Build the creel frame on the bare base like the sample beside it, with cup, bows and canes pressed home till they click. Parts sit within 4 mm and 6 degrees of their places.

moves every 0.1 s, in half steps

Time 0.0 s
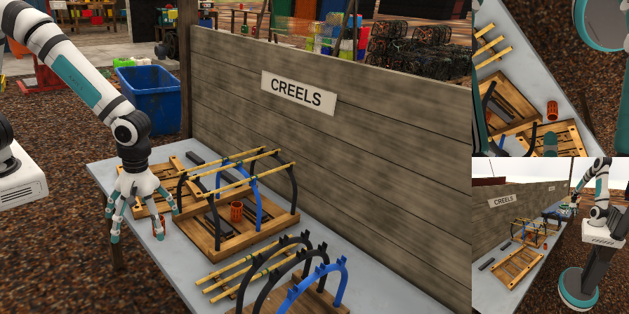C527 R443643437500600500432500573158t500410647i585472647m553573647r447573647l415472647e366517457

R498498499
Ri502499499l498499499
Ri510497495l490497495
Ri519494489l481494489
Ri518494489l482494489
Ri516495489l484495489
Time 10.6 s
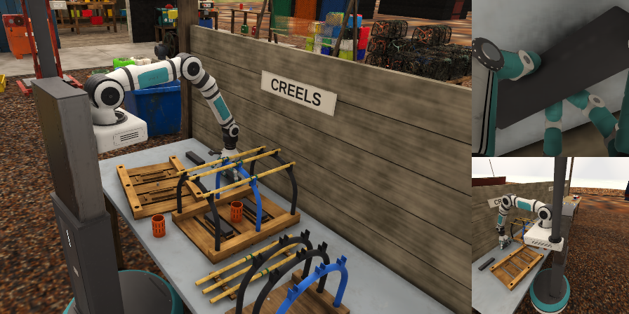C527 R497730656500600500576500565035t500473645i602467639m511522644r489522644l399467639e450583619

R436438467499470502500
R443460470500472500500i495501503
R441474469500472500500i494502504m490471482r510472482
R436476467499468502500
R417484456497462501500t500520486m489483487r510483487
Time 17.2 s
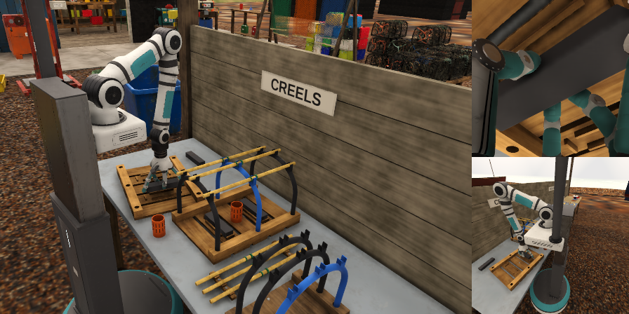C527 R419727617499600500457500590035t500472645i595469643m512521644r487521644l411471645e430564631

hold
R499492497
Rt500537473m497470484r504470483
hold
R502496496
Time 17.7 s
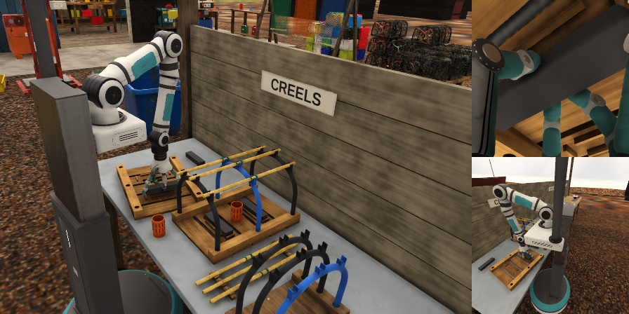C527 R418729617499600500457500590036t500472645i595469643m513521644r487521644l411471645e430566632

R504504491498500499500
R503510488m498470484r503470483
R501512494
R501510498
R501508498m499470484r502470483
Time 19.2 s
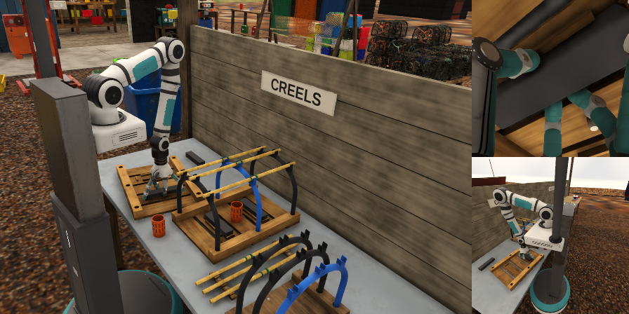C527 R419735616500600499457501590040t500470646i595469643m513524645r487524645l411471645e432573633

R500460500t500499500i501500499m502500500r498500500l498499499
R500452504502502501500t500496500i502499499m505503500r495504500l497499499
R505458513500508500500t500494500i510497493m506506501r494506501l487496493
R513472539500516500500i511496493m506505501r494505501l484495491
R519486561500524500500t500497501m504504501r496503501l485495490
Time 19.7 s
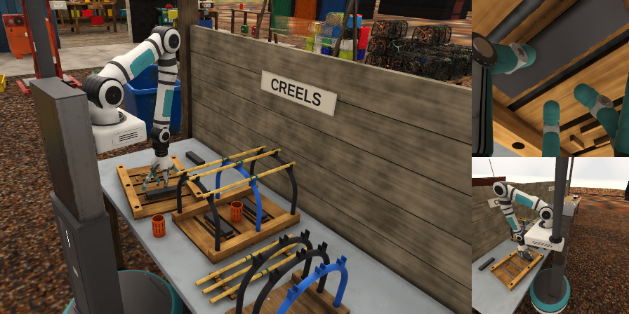C527 R420725620501600500463500593053t500464646i602467638m519528646r481528646l400468639e428561631

R521494566500528500500i508497493l489496491
R521496566502528501500i507498494r499501501l496498496
R521496562502528501500i507498493l493498493
R521496560500526500500i506498494l493498493
R524496570500530500500
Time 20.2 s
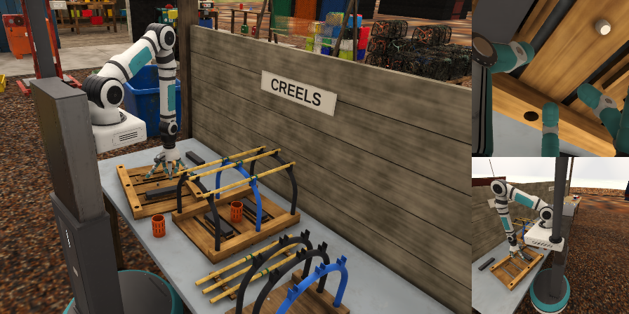C527 R426724639500600500488500599057t500463647i610464632m521530646r479530647l392465633e423559633

R525496581500534500500i502499498l494498494
R527496587500536500500l496499496
R529496587501538498500
R525496577501532498500i504499496l496499496
R520498564502526501500l496499496
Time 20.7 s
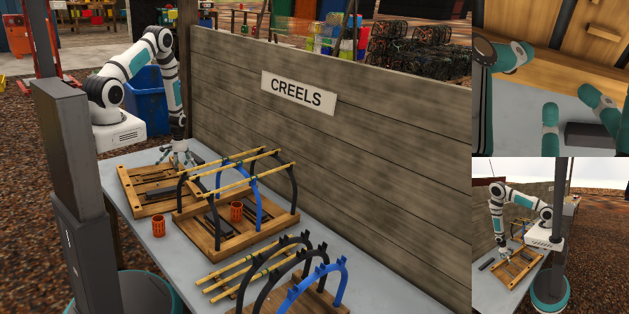C527 R433723662501600499522501598057t500463647i609464632m521530646r479530647l391465632e420563637

R520498559502526501500
R522498564500528500500i502499498
R524500579500534500500
R528502589503538499500
R529506587503536499500i504499496
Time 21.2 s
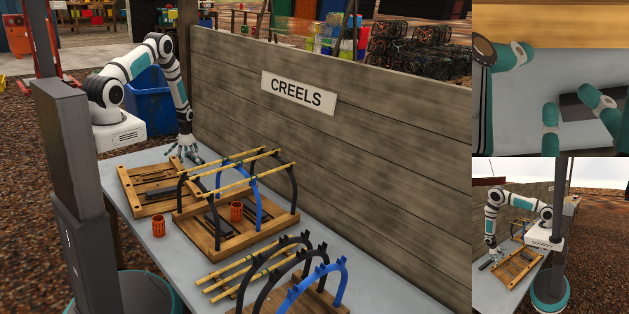C527 R440724684500600500550500586057t500463647i609464632m521530646r479530647l390465632e419571641

R525506577500532500500
R522506564500528500500
R519506557503524499500i503499498
R518508558503524499500
R520510564503528499500i503499497
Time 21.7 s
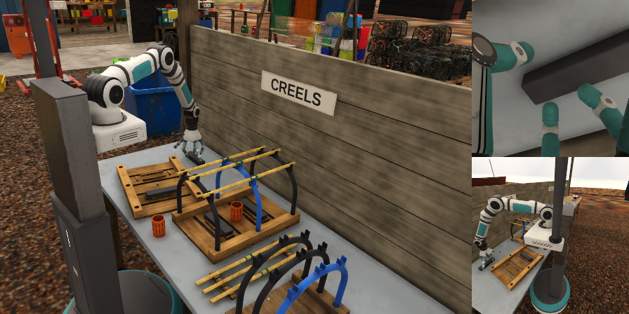C527 R446726703500600499572500570057t500463647i611464631m521530646r479530647l390465632e419584645

R519512555502524501500
R514512537500516500500i501500499
R507506519
R500500504503502499500
hold
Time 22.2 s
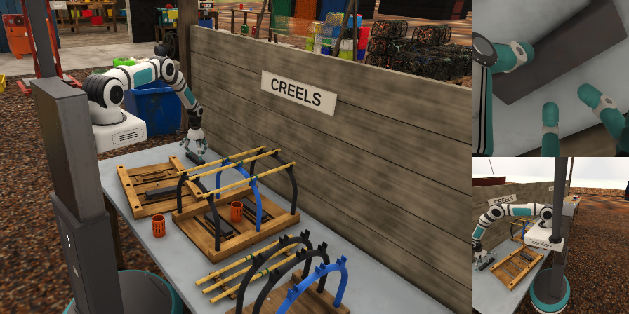C527 R449729713500600500581500559057t500463647i613464629m521530646r479530647l390465632e419595646

hold
R502516496
R502532496
R500538496
R499532497
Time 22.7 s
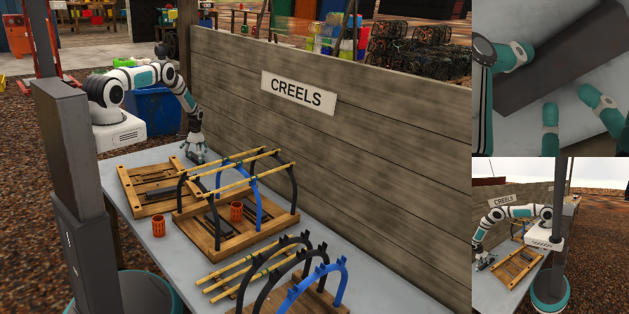C527 R449735712500600500581500559057t500463647i613464629m521530646r479530647l390465632e419600646

R499518497
hold
hold
Rt500502500m500499501r501498500l497498497
Rt500506500m498496501r503496500
Rt500509500m496493500r505493500l497499497
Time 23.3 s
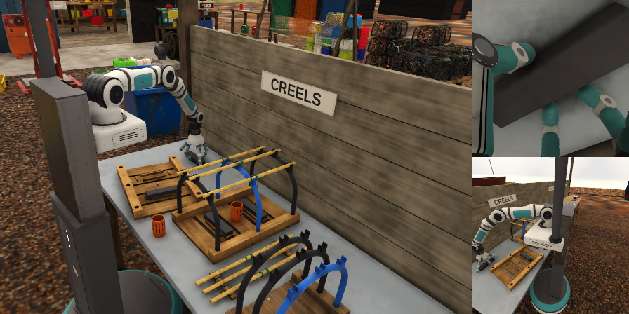C527 R449738713501600500581499559054t500466647i613464629m521529647r480528647l389464631e419603646

Rt500510500m494492500r506491500
Rt500500499m496495500r503496500
Rt500499499m496496500r503495500
Rt500511496i499500501m496494497r505494497l498499498
Rt500528487i496501504m489484490r512483490l501500500
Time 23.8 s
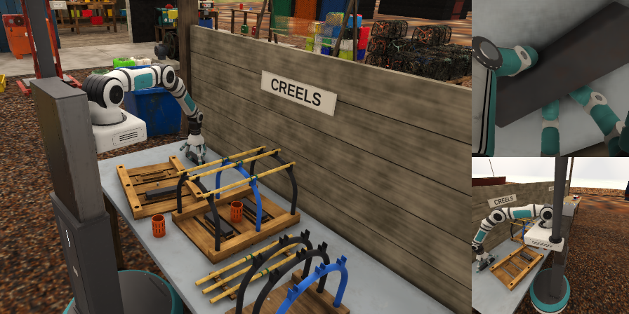C527 R449738713500600500581500559040t500469647i613464629m515521647r485521647l390464631e419603646

Rt500540475i494502505m483475481r518474480l503501503
Rt500541471i494502505m482472478r518471477l506502505
R503494499t500539472i494502505m484472479r516471478l506502504
R505476498502492501500t500538473i494502505m486472480r514471479l505502504
R507458494502482501500i494502505m487471481l506502504
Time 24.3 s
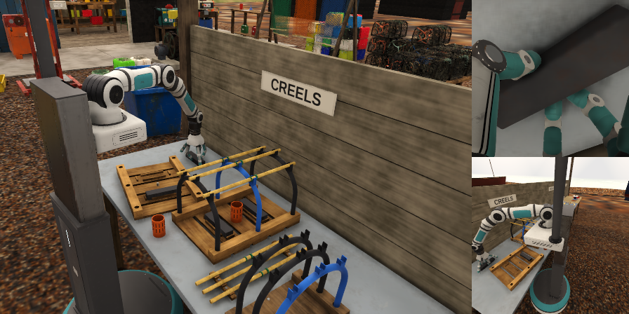C527 R449737712500600500579500561035t500472646i605466636m512522645r488522646l397467638e419602646

R512444492500470500500i494502504r513470479l506502504
R514434489500458500500i495501503m488471480
R515440485500452500500l504501503
R515450485500452500500i495501503m489470480r512469479l504501502
R514458484500454500500i495502503l502500501
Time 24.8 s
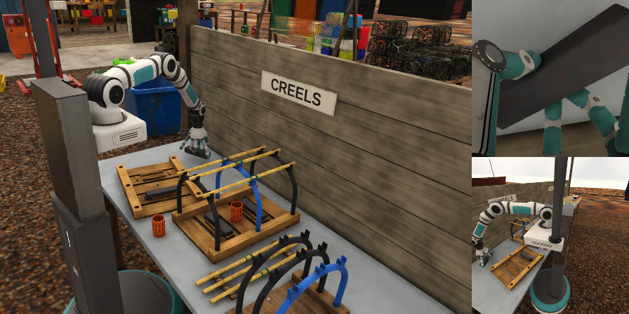C527 R453725709500600500550500587035t500472646i597468641m512521645r488521646l404469643e421589645

R513460486500458500500t500538474m490470481l499500499
R509466489500466500500r511469480l501500500
R508474493500478500500
R502482495500488500500i498501501m491470481r510469480l503501501
Rr509469480l503501502
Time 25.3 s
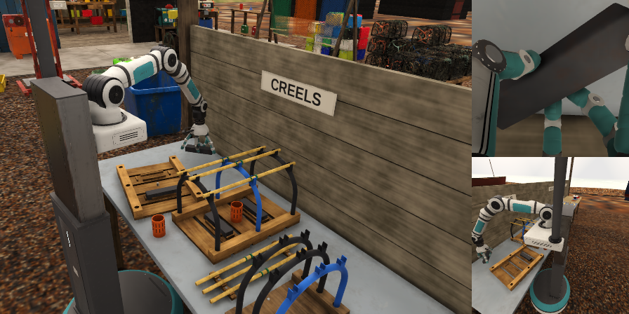C527 R455720707500600500524500597035t500472646i593470644m512521645r488521646l407470643e422584643

Rt500538474m491471482l504501502
hold
Ri499500500m492471482r508469481l501501500
Rm493471482l501501500 B494501500
Ri498500500 B484503500
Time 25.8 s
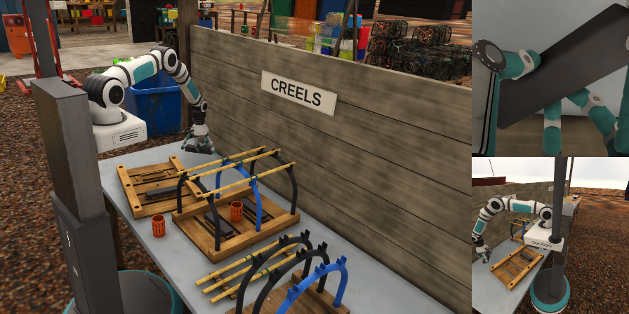C527 R455720707500600500524500597035t500472647i591471645m512521645r488521646l411471645e421583643

B472505500
Rm494470483r507469481 B462506500
B453508500
B446509500
Rt500538474m495470483r506469481 B440510500
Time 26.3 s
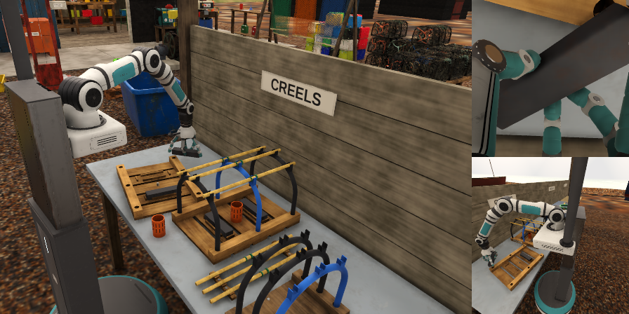C527 R436719694500600500524500597035t500472647i589471645m513521645r488521646l411471645e402583630

B438510500
B437511500
R503490499m496470484r505468482 B438510500
B441510500
B447509500
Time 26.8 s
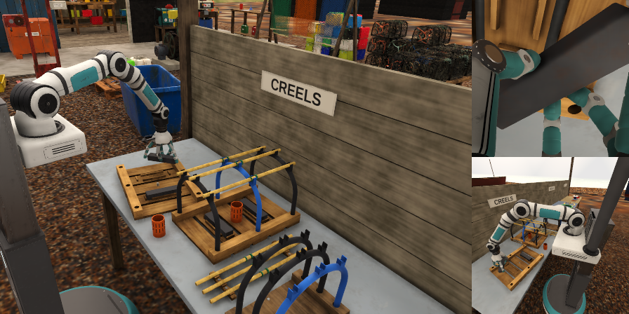C527 R406720674500600500524500597035t500472647i589471644m513521646r487521646l411471645e373584611

Ri500501501m497470484r504468482 B454508500
B462506500
Rt500537474m498471484r503469482 B472504500
Rr502469483 B484503500
Rt500537475i499500500m499471485 B494501500
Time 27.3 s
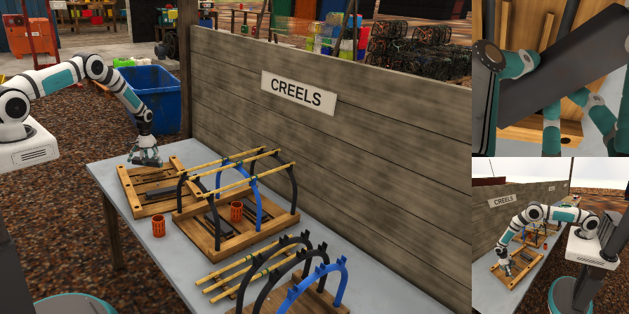C527 R391719664500600500524500597035t500472647i590471645m513521646r487520646l411471645e358584600

hold
Rt500538474
hold
Rm500470485r501469483
hold
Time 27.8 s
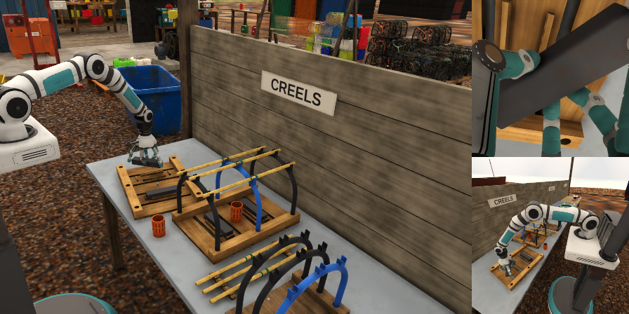C527 R391720664500600500524500597035t500472647i590471645m513521646r487520646l411471645e358584600

hold
Rm501471485r500468483
hold
hold
R502492495500490500500m502470485
R508494493500478500500
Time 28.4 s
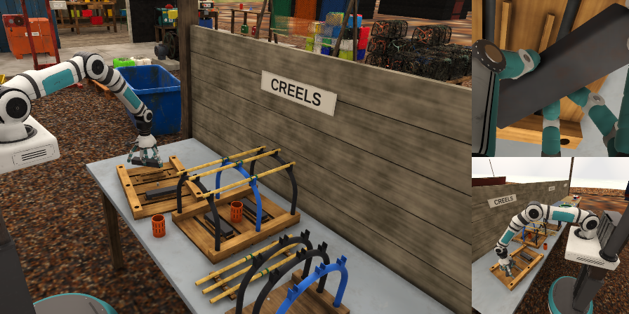C527 R391720664500600500521500598035t500471647i589471645m513520646r487520646l411471645e358584600

R512498488500468500500
R515498487500460500500m503470485r499468483
R515500487500458500500
R514500489500458500500
R514500489500458500500
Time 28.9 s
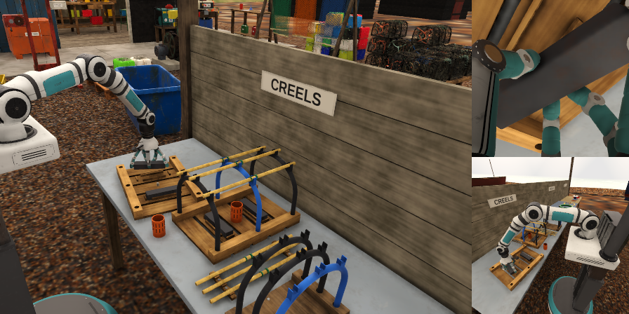C527 R395723661500600500484500599035t500471647i589471645m513520646r487520646l411471645e360586599

R512500488500460500500
R511498490500468500500
R509500491500476500500m504470485r498469484
R505508494500484500500
R502516495
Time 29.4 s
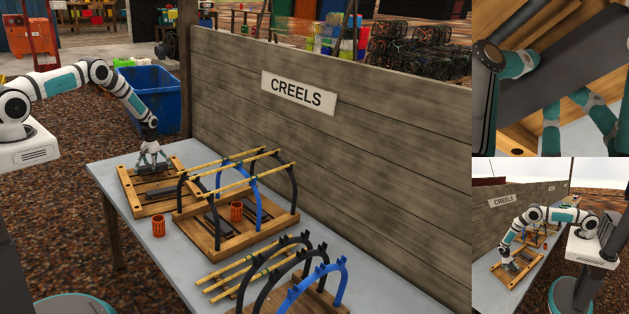C527 R398726659500600500457500590035t500471647i589471645m514520646r487520646l411471645e362589599

R500510496500498500500
hold
hold
hold
R502496496
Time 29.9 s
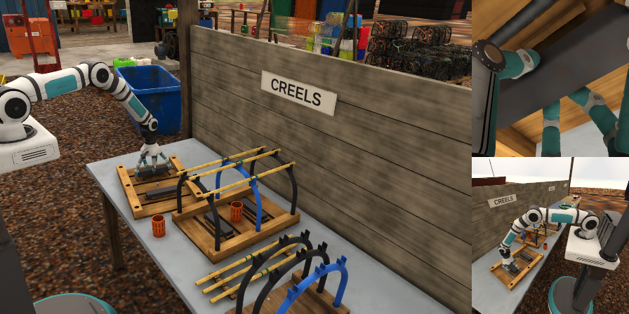C527 R398729659500600500457500590035t500471647i589471645m514520646r487520646l411471645e362591599

R503504497
R502510496
R502510496
R500508496
R499504497
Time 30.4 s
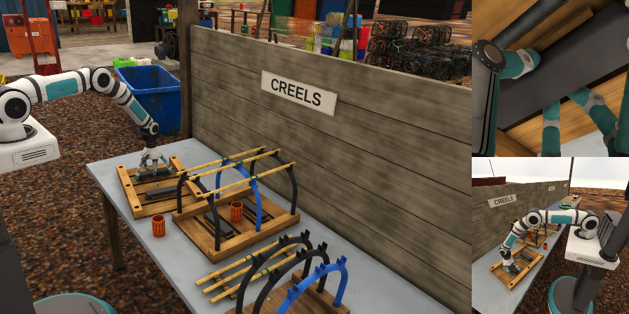C527 R398734659500600500457500590035t500471647i589471645m514520646r487520646l411471645e363596599

R499500497
R499500497
hold
R499502497
hold
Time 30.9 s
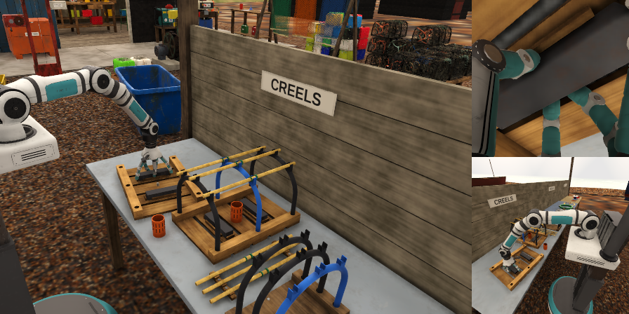C527 R398734659500600499457501590035t500471647i589471645m514520646r487520646l411471645e362597599

R499500497
R499508497t500531482m501476489r501475488
R499504497t500511495m499493497r501493497
R499500497t500499500m501500500r499500500
Rm501500500r499500500
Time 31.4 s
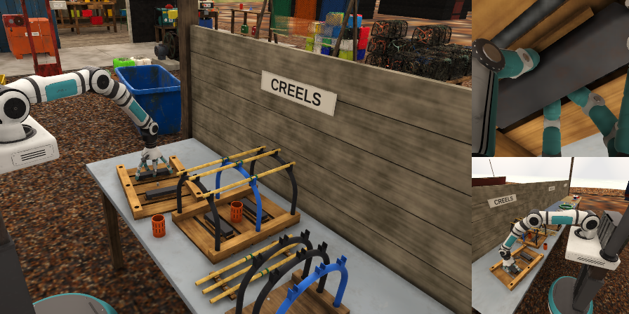C527 R398734659500600499457501590037t500470647i589471645m513521646r487521646l411471645e362598599

R500498496m501500500r499500500
R501480494t500499500m501500500r499500500
R502458490t500498500m503502500r497502500
R506440472500502500500t500494500i508497496m506506500r494506500l492497496
R509434449499504502500t500491500i515495491m508509500r492509500l487496492
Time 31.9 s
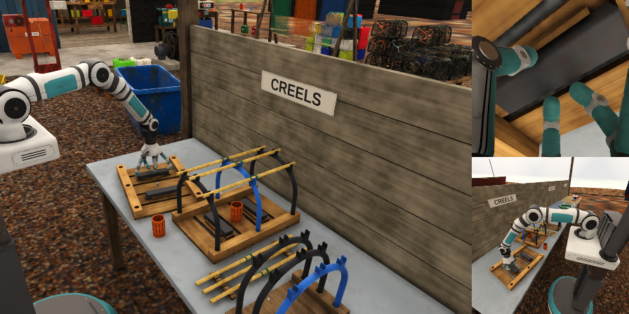C527 R399727657500600500457500590045t500466647i591470644m516524646r484524646l410471644e363588598

R516436430500504500500i516495490r493508500l487496492
R522442416500504500500t500497499i513496491l487496491
R523444409500504500500i510497492
R523444409499504502500t500501500l493497495
R522446411499506502500i504499496l495498496
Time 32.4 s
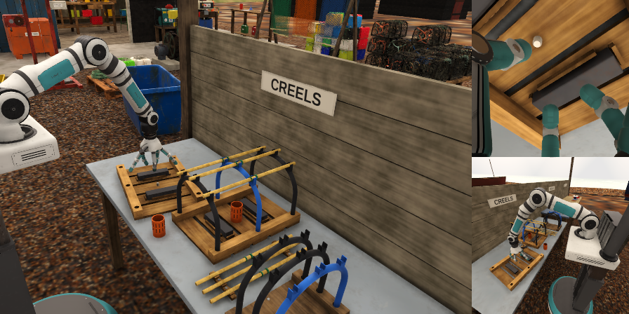C527 R404711635500600500461499592063t500460646i610464631m523532646r477532646l392465633e368565587

R521446409498506499500l495498496
R521446409498504499500
R523446409500504500500
R523446409500506500500
R523446409498506499500
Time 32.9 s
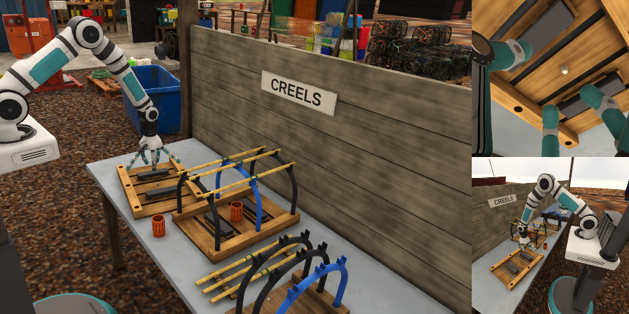C527 R411696610500600501466499594063t500461647i612464629m523532646r477532646l387463629e370548571

R523446409497504501500
R523446409499504502500
R522446411500506500500
R522446411498506499500
R523448409498504499500
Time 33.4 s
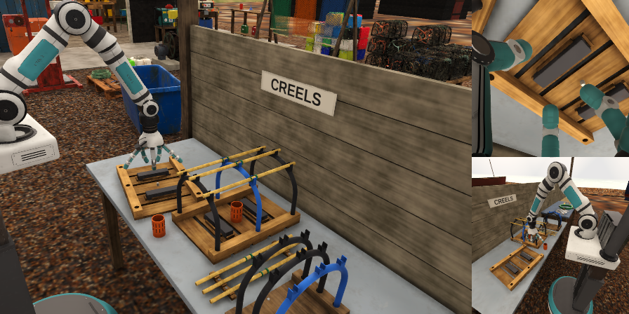C527 R417681585500600501470500596063t500461647i612464629m523532646r477532646l387463629e368534554

R521450409500504500500
R522456407500506500500
R523466409498506499500
R520478421497504501500
R515490432497504501500
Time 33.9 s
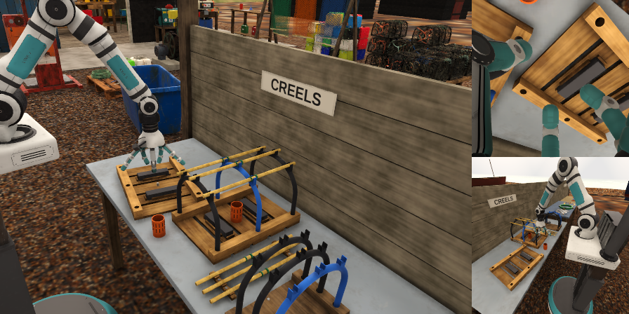C527 R423671561500600501475500597063t500461647i612464629m523532646r477532646l387463629e365527540

R514500440500504500500
R513510442
R512532448498502499500
R510556458
R505580474500502500500
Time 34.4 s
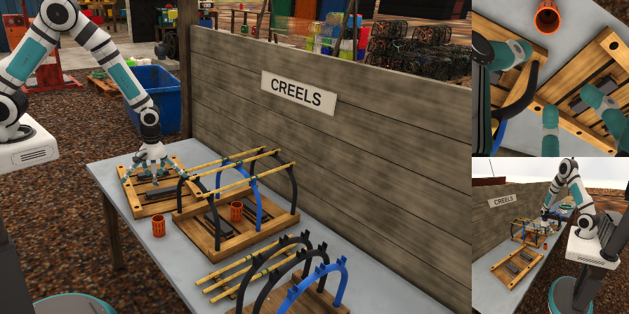C527 R427678546500600500477500597063t500461647i612464629m523532646r477532646l387463629e372531534

R502594490
R499602497
R498602499
R498596499
R498588499
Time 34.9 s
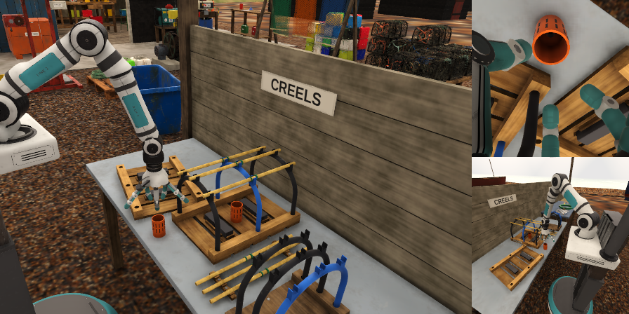C527 R428706545499600500478500597063t500461647i612464629m523532646r477532646l387463629e389549537

R498568499
R498546499
R498522499
hold
hold
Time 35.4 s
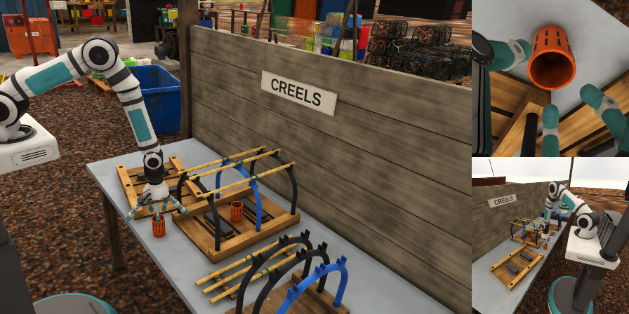C527 R428717545500600500478500597063t500461647i612464629m523532646r477532646l387463629e394559538

hold
hold
hold
R497498501
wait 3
R499512497
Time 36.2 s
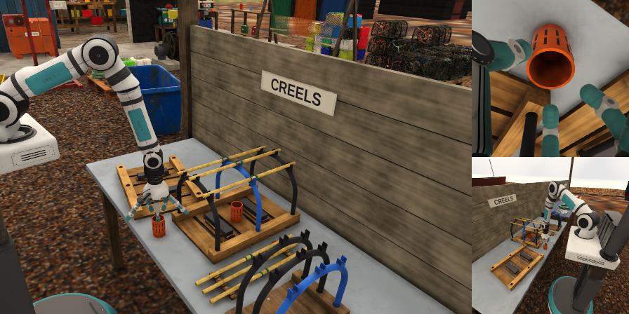C527 R428717545500600500478500597063t500461647i612464629m523532646r477532646l387463629e394559538

R499526497
R498532499
R498530499
R498528499
R498524499
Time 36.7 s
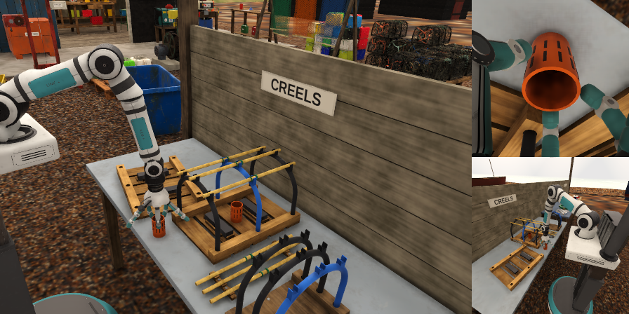C527 R428726545500600500478500597063t500461647i612464629m523532646r477532646l387463629e397566539

R498514499
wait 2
Rt500502500m500499500r501499500
Rt500506500m498496500r503496500
Rt500509500m495493500r505493500
Rt500505500m494492500r506492500
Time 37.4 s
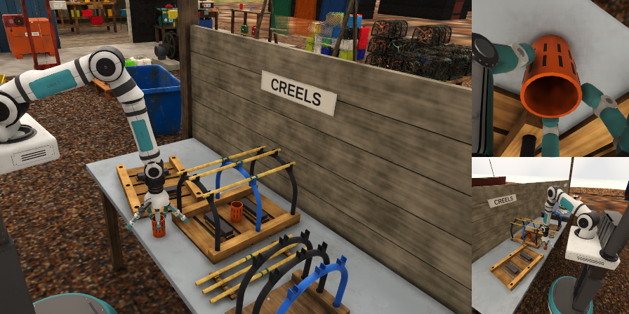C527 R428728545500600500478500597054t500466647i612464629m521529646r479529646l387463629e398567539

Rt500505500m497496500r503496500
Rt500502500m500499500r500499500
Rt500515494i498501502m494491496r506492496l502501502
R498498499498500499500t500526486i496501503m487482490r513483490l505502504
R498494499t500530482i494502505m484478486r516478486l507502506
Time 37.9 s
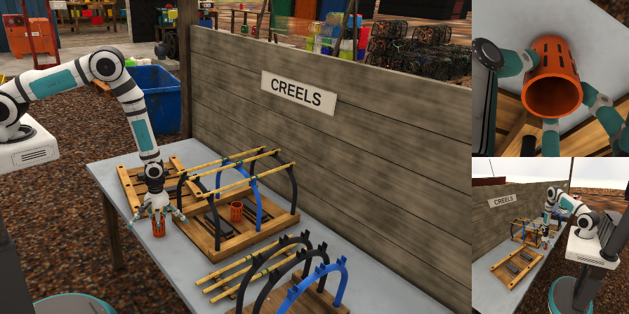C527 R428727545500600500478500597046t500471646i610464631m519526647r482526646l391465632e398567539

R498472499t500527484i494502505r515479487l506502505
R498446499t500527484i494502505m484477485r515478486l506502505
R498428499t500529482i494502504m483475484r516477485l506502505
R496422498i494502504r517476485l506502504
R498420499t500530482i494502504l506502504
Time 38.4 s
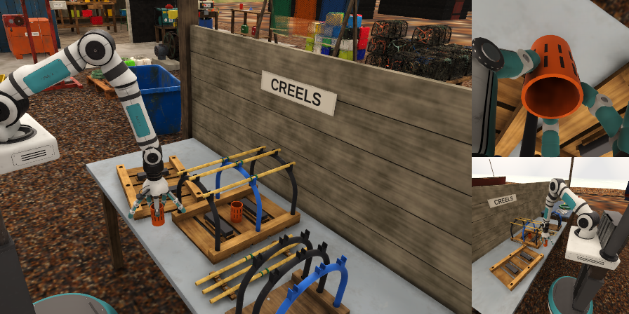C527 R427711545501600500478501597045t500471646i601467638m518526646r482525646l400467639e392555538

R498418499i494502504r517477485
R497414501i494502503l505502503
R497406501i494502503
R497398503i496501503l504501502
R498394505l504501502
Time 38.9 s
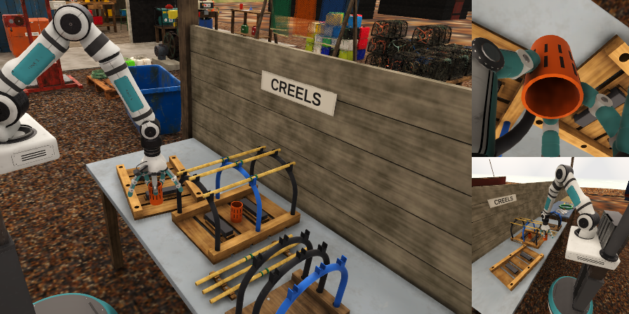C527 R427685546501600500478501597045t500471646i593470643m518526646r482526646l406469643e378536535

R495398511i497501502
R494408517i496501502l503501501
R492432527
R491458535m482475484l503501501
R489480550
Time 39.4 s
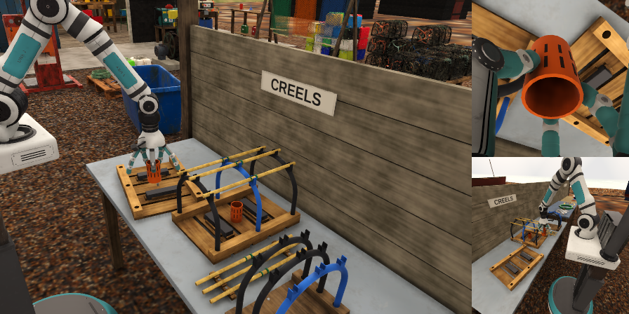C527 R425666553501600499478501597045t500471646i590471645m518526646r482526646l410471645e363525535

R487494562
R486508561
R486518555
R487532564
R484544576
